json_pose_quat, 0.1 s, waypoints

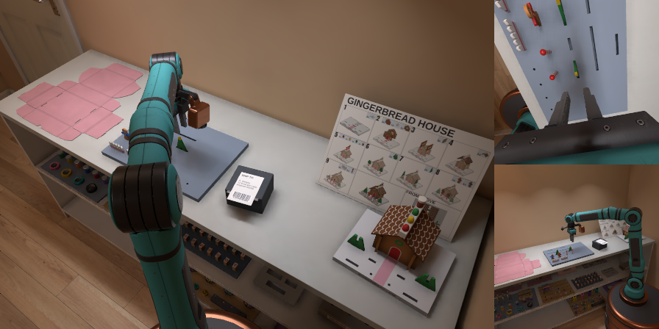R 658 223 135, 0 -1 -100, 95 -31 0, 26. Camera -227 -277 959, 66 21 -72, 25 -97 -5
{"arm": {"position": [0.658, 0.223, 0.135], "rotation": [0.003, 0.810, 0.587, -0.005], "gripper": 0.026}}

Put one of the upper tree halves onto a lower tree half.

{"arm": {"position": [0.667, 0.242, 0.109], "rotation": [0.016, 0.814, 0.580, -0.021]}}
